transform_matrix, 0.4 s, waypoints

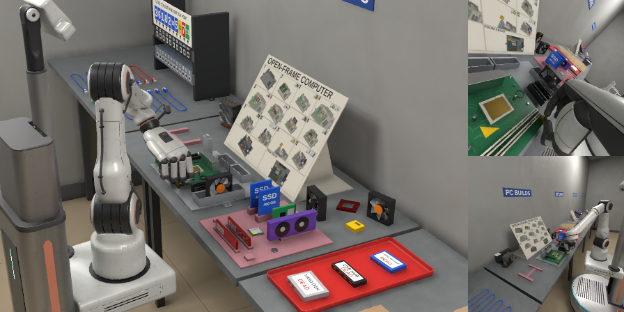R 360 195 824, 2 -6 -100, 25 -97 6, 0, tips 17 52 154, 27 78 155, 9 63 99, -14 59 89, -31 58 79. Base. Camera -632 -1629 1888, 50 76 -42, 83 -55 0
matrix: 0.968 0.252 0.016 0.360 0.253 -0.966 -0.060 0.195 0.000 0.062 -0.998 0.824; gripper: 0.000; thumb: 0.017 0.052 0.154; index: 0.027 0.078 0.155; middle: 0.009 0.063 0.099; ring: -0.014 0.059 0.089; little: -0.031 0.058 0.079
base: 0.000 0.000 0.000

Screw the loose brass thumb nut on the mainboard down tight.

matrix: 0.968 0.252 0.019 0.364 0.252 -0.966 -0.061 0.197 0.003 0.064 -0.998 0.824; gripper: 0.007; thumb: 0.022 0.045 0.155; index: 0.028 0.085 0.156; little: -0.030 0.058 0.079
